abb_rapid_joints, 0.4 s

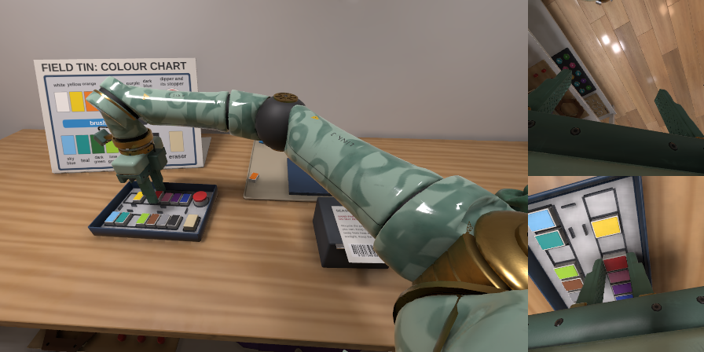R joints 112 22 -89 65 -127 115 -36, 667 -160 27, 0 0 -100, 64 -77 0, 29. L joints 149 82 -102 144 163 -128 110, 338 308 105, -2 0 -100, 0 100 0, 110. Torso joints 145. Base. Head -46 37. Camera 221 -63 368, 55 -57 -61, -72 -69 0
T_ROB_R: MoveAbsJ [112.1,22.2,-88.5,64.6,-126.7,114.9,-35.6], vmax, fine, tool0;
T_ROB_R: g_MoveTo 28.7;
T_ROB_L: MoveAbsJ [149.3,82.0,-102.1,143.5,163.2,-128.3,110.0], vmax, fine, tool0;
T_ROB_L: g_MoveTo 110.0;
Set_torso [145.0];
Set_base [0.0,0.0,0.0];
Set_head [-46.3,37.5];

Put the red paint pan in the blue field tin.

T_ROB_R: MoveAbsJ [110.6,22.1,-88.5,64.3,-126.9,113.5,-35.1], vmax, fine, tool0;
T_ROB_R: g_MoveTo 0.0;
T_ROB_L: MoveAbsJ [149.1,81.8,-102.2,143.3,162.9,-128.1,109.8], vmax, fine, tool0;
Set_base [0.0,-0.1,0.0];
